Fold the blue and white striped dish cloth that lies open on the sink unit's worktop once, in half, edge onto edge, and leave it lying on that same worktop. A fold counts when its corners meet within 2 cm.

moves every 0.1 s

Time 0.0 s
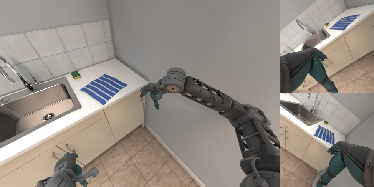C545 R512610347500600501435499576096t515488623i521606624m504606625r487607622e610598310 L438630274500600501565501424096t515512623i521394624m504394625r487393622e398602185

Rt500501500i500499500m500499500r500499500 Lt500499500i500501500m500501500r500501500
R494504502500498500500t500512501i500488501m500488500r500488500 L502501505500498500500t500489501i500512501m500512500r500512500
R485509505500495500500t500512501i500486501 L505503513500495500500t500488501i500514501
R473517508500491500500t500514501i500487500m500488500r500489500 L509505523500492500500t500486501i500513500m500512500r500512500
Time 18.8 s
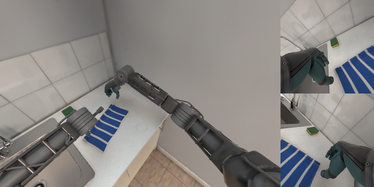C545 R455628374499600500408499540046t515516624i521577626m504577625r488578622e551605319 L428628312499600501592501461045t515483624i521423625m504423625r487423621e411575220

done
